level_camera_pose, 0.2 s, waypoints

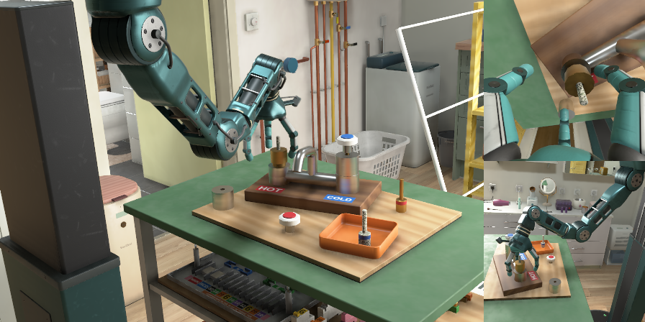R 43 502 1548, 0 100 0, 2 0 -100, 109, tips 0 -64 153, 53 31 152, -55 32 153. Base. Camera 631, -2 32 95, 100 6 0
R511626637500600500502500400109t500500500i500500500m500500500 B500500500

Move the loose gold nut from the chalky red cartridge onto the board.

R512626636500600500497500400097t500505500i494496500m506497500
